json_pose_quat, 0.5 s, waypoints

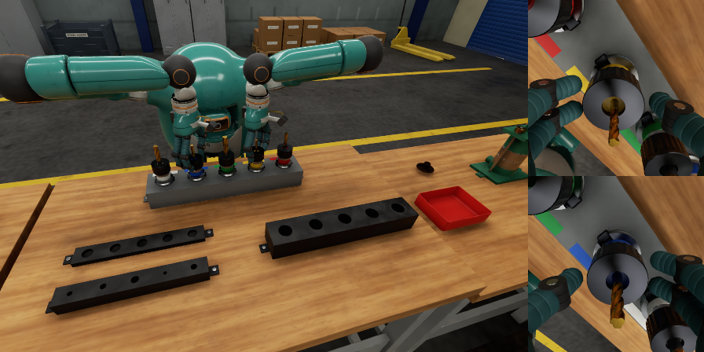R 350 -80 125, 0 0 -100, 82 -57 0, 53, tips 0 -36 145, 12 35 147, -12 34 146. L 353 98 123, -1 0 -100, 78 -63 -1, 53, tips 0 36 145, 12 -35 146, -12 -35 146. Base. Camera 969 -61 549, -74 22 -63, 26 96 3
{"right": {"position": [0.350, -0.080, 0.125], "rotation": [0.001, -0.887, -0.462, 0.001], "gripper": 0.053, "thumb": [0.000, -0.036, 0.145], "index": [0.012, 0.035, 0.147], "middle": [-0.012, 0.034, 0.146]}, "left": {"position": [0.353, 0.098, 0.123], "rotation": [0.000, -0.902, -0.432, 0.005], "gripper": 0.053, "thumb": [0.000, 0.036, 0.145], "index": [0.012, -0.035, 0.146], "middle": [-0.012, -0.035, 0.146]}, "base": [0.000, 0.000, 0.000]}

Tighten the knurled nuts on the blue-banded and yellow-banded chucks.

{"right": {"position": [0.351, -0.082, 0.125], "rotation": [0.002, -0.542, -0.840, 0.000], "gripper": 0.054, "middle": [-0.012, 0.034, 0.147]}, "left": {"position": [0.353, 0.099, 0.124], "rotation": [0.003, -0.571, -0.821, 0.003], "gripper": 0.054, "thumb": [0.000, 0.035, 0.145], "index": [0.012, -0.035, 0.147]}}
